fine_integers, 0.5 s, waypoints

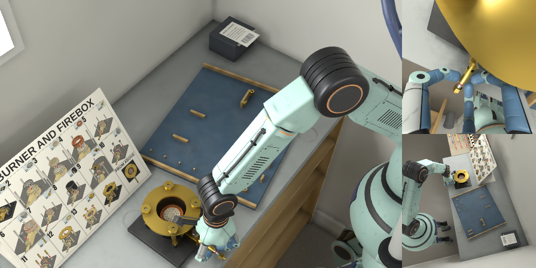R 293 411 22, 0 0 -100, 1 -100 0, 17, tips 0 -25 133, 11 6 133, -10 6 133. Base. Camera -48 901 1229, 39 -49 -78, -79 -61 0
29310,41095,2248,-31370,-80,42,1713,0,-2541,13268,1117,618,13260,-1010,556,13294,0,0,0

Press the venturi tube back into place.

29310,41099,2249,-31370,-80,42,812,0,-2295,13218,393,292,13270,-491,248,13151,4,-1,0
